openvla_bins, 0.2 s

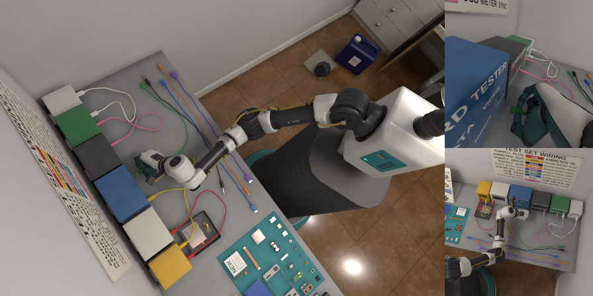R -305 86 1066, -49 49 72, -60 -79 13, 2, tips 19 34 106, 21 57 108, 6 45 62, -10 43 56, -22 42 51. Base. Camera 1118, 18 -29 -94

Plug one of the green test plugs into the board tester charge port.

121 133 126 128 128 128 0 128 129 128 128 128 128 128 128 128 128 128 128 128 128 128 128 128 128
